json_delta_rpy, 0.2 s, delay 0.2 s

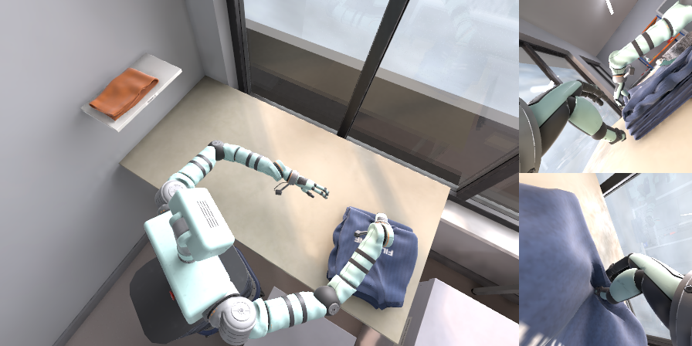R 753 -260 76, 20 -24 -95, 82 58 2, 4, tips 13 31 103, 18 47 105, 3 48 104. L 607 -30 136, 38 -64 -67, -34 58 -74, 61, tips 12 -2 104, 18 -76 105, 3 -76 105. Base. Camera 205 -256 1151, 22 40 -89, 84 -55 -3

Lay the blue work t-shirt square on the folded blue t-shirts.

{"right": {"position": {"x": 3.5, "y": 1.9, "z": 1.1}, "rotation": {"roll": 0.7, "pitch": -1.0, "yaw": 0.4}, "grip": 0.00}, "left": {"grip": 0.76}}
